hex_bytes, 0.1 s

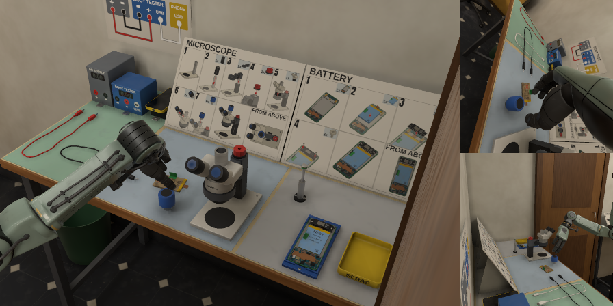R -156 751 923, 41 88 24, -51 1 86, 52, tips 19 20 148, 31 92 150, 8 91 150, -13 48 80. Base. Camera 863, 1 59 81, 100 -1 0

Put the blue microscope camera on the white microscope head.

7FE80680E8008008008C8800800800800800800800800800800800800800800800
